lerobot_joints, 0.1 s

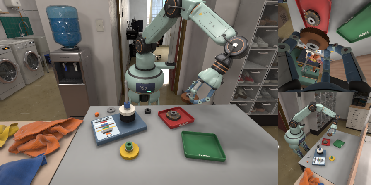R joints -31 40 75 -30 77 45, 502 181 161, -1 -49 -87, 100 -4 1, 50, tips 0 -75 146, 9 10 145, -4 10 144. Torso joints 262. Base. Camera 1043 -61 480, -89 1 -46, 1 100 0
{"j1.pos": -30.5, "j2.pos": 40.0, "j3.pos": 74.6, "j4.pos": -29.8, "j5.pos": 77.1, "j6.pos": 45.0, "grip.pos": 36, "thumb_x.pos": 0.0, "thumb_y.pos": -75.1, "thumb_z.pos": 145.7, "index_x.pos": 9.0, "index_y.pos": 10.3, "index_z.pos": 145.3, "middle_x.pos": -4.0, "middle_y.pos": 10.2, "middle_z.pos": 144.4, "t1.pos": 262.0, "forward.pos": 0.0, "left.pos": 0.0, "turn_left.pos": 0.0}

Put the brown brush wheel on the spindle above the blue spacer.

{"j1.pos": -26.5, "j2.pos": 35.4, "j3.pos": 77.8, "j4.pos": -29.9, "j5.pos": 77.4, "j6.pos": 42.6, "grip.pos": 25, "thumb_x.pos": 0.0, "thumb_y.pos": -53.8, "thumb_z.pos": 149.1, "index_x.pos": 3.9, "index_y.pos": -0.5, "index_z.pos": 140.7, "middle_x.pos": 1.6, "middle_y.pos": -3.4, "middle_z.pos": 138.0, "t1.pos": 262.0, "forward.pos": -0.1, "left.pos": -0.1, "turn_left.pos": 0.0}
